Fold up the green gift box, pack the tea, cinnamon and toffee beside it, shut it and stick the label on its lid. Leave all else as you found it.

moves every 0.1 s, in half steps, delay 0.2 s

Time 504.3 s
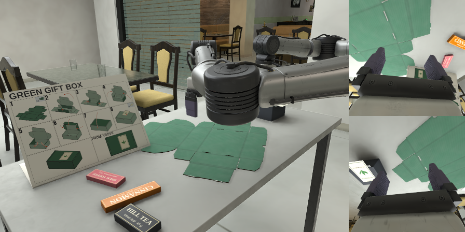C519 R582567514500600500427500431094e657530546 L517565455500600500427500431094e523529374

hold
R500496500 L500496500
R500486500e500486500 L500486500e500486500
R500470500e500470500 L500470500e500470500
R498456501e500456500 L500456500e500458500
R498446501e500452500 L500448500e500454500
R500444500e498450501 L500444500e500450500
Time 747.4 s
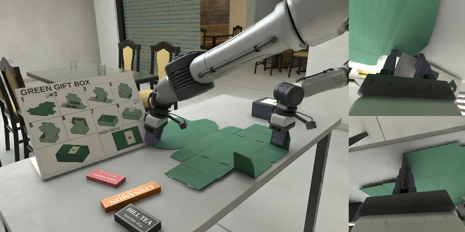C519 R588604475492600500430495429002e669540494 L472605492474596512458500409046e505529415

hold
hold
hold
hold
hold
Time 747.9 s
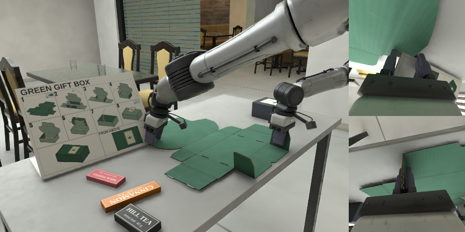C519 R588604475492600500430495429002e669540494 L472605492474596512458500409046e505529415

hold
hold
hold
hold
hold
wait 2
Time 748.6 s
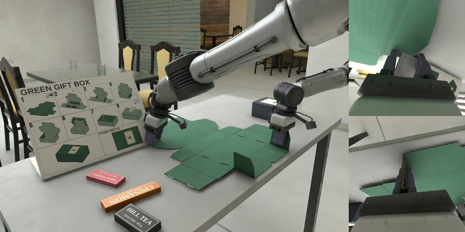C519 R588604475492600500430495429002e669540494 L472605492474596512458500409046e505529415

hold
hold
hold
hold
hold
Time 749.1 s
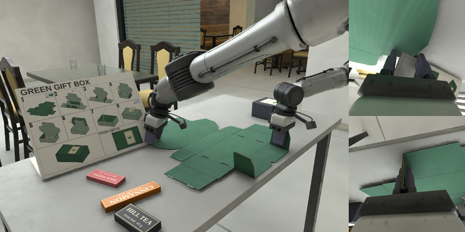C519 R588604475492600500430495429002e669540494 L472605492474596512458500409046e505529415

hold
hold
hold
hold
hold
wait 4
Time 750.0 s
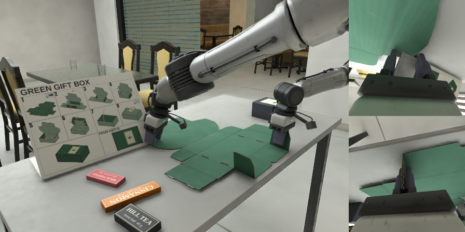C519 R588604475492600500430495429002e669540494 L472605492474596512458500409046e505529415

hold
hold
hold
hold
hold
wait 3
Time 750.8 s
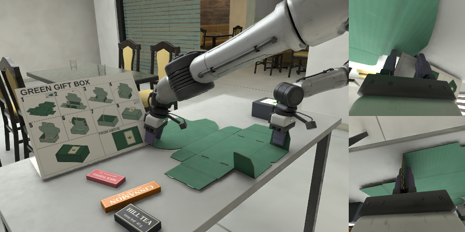C519 R588604475492600500430495429002e669540494 L472605492474596512458500409046e505529415

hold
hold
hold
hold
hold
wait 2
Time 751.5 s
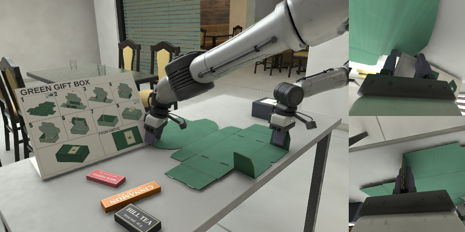C519 R588604475492600500430495429002e669540494 L472605492474596512458500409046e505529415

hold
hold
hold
R540510502
R541510508500504483500
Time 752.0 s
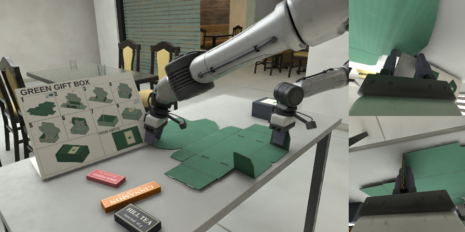C519 R588604475492600500430495429002e669540494 L472605492474596512458500409046e505529415

R543512512
R545512513500504483500
R545512513500504483500
R545512513
hold
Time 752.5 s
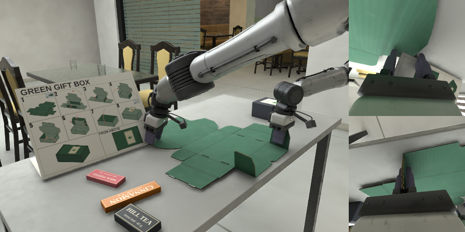C519 R588604477491600500431494428002e670539494 L472605493474596512459500409046e505529415

R544512505
hold
hold
hold
R540512500500506480500
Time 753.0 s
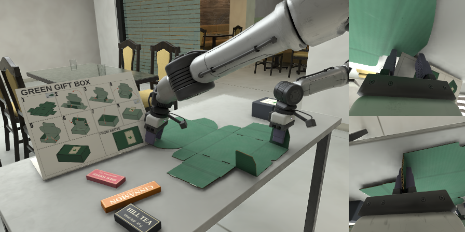C519 R589604478491600500432494427002e671539495 L472605493474596512459500409046e505529415

hold
hold
hold
hold
hold
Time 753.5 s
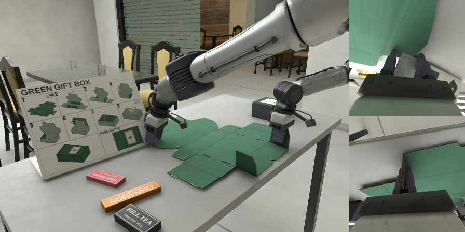C519 R589604478492600500432495427002e671539495 L472605492474596512459500409046e505529415

hold
hold
hold
hold
hold
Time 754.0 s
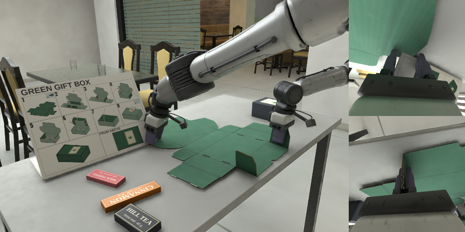C519 R589604478492600500432495427002e671539495 L472605492474596512459500409046e505529415

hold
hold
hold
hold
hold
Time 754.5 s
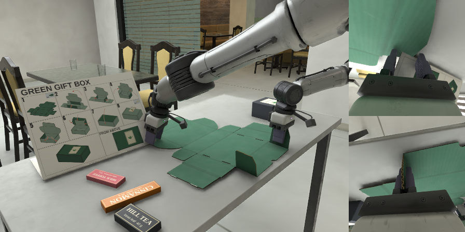C519 R589604478492600500432494427002e671539495 L472605492474596512459500409046e505529415

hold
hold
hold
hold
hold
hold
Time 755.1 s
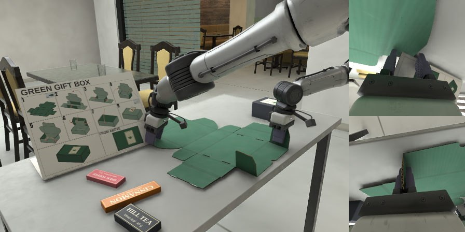C519 R589604478492600500432495427002e671539495 L472605492474596512459500409046e505529415

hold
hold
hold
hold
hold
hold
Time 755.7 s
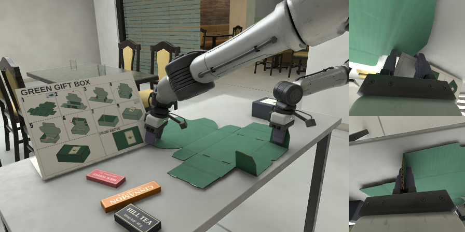C519 R589604478493600500432495427002e670539495 L472605492474596512459500409046e505529415

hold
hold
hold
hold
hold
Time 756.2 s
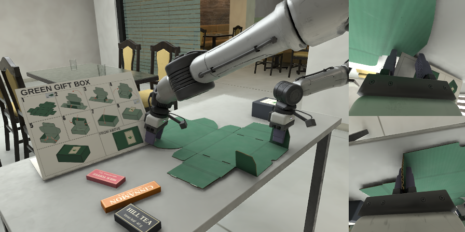C519 R589604478492600500432495427002e670539495 L472605492474596512459500409046e505529415

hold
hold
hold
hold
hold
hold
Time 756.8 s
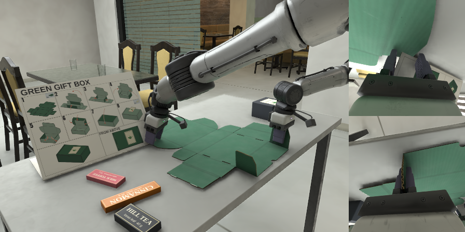C519 R589604478492600500432495427002e671539495 L472605492474596512459500409046e505529415

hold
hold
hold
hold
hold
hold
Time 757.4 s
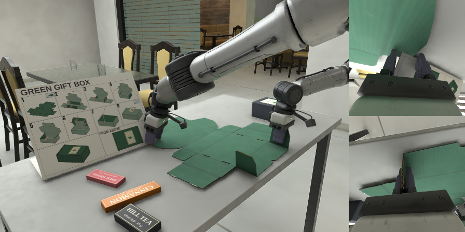C519 R589604478492600500432495427002e670539495 L472605492474596512459500409046e505529415

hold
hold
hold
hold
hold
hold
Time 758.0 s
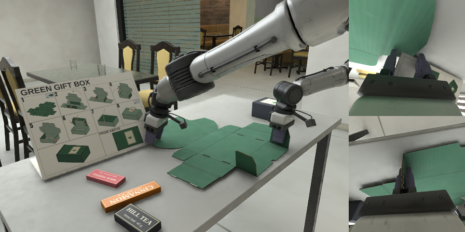C519 R589604478492600500432495427002e670539495 L472605492474596512459500409046e505529415

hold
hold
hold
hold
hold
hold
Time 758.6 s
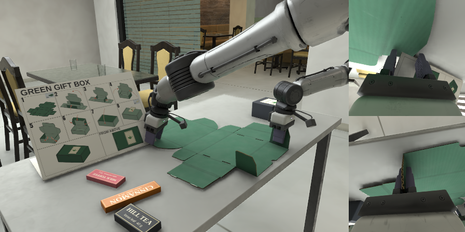C519 R589604478492600500432495427002e671539495 L472605492474596512459500409046e505529415

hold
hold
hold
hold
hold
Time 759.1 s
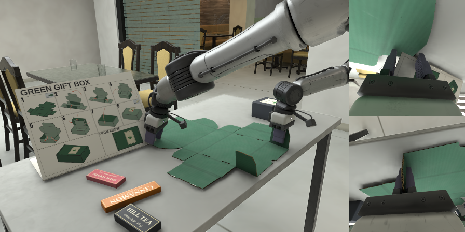C519 R589604478492600500432495427002e671539495 L472605492474596512459500409046e505529415

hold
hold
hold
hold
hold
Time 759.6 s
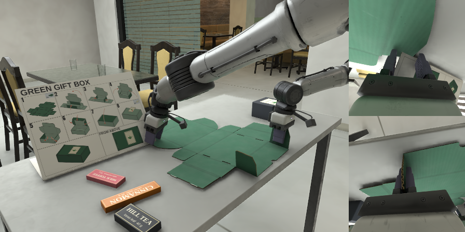C519 R589604478492600500432495427002e671539495 L472605492474596512458500409046e505529415

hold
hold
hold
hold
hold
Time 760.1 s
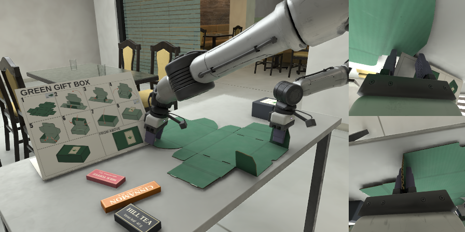C519 R589604478492600500432495427002e670539495 L472605492474596512458500409046e505529415

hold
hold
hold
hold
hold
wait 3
